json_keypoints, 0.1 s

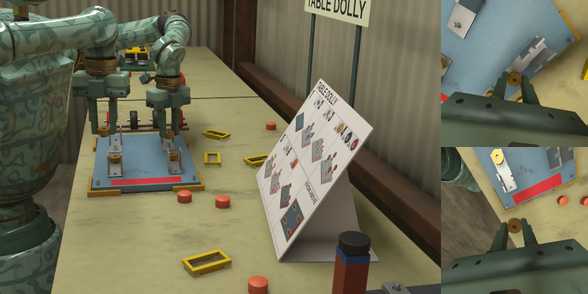R 483 -193 158, 0 0 -100, 95 31 0, 28. L 503 93 68, 0 0 -100, 53 85 0, 28. Base. Camera 1071 -1131 495, -31 89 -33, 94 33 2
{"right": {"points": [482.6, -192.5, 277.7, 459.9, -200.5, 157.7, 505.4, -185.5, 157.7]}, "left": {"points": [502.5, 93.5, 188.4, 515.6, 113.7, 68.4, 490.3, 72.6, 68.4]}, "base": [0.0, 0.0, 0.000]}

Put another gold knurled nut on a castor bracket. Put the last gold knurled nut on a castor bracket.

{"right": {"points": [482.8, -192.5, 277.5, 473.4, -196.1, 157.5, 492.4, -189.9, 157.5]}, "left": {"points": [502.4, 93.4, 186.7, 508.1, 101.6, 66.7, 497.5, 84.5, 66.8]}, "base": [0.1, -0.1, 0.000]}
